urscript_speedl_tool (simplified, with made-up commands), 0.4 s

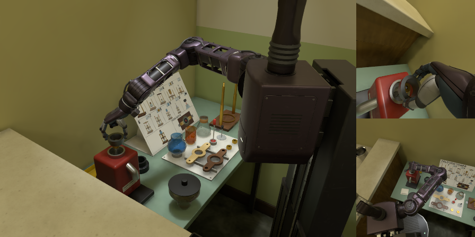R -227 585 887, 0 100 0, -100 0 -1, 53, tips 13 5 105, 21 71 105, 5 70 105, -9 35 47, -18 35 42. Base. Camera 860, 0 50 87, 100 0 0

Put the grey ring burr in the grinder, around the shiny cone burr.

speedl(in_tool([0.005, 0.006, 0.048, 0.00, 0.00, 0.00]), a=5)
rq_move(134)
set_thumb([0.000, 0.000, 0.000])
set_index([0.000, 0.000, 0.000])
set_middle([0.000, 0.000, 0.000])
set_ring([0.000, 0.000, 0.000])
set_little([0.000, 0.000, 0.000])
set_base([0.000, 0.000, 0.000])
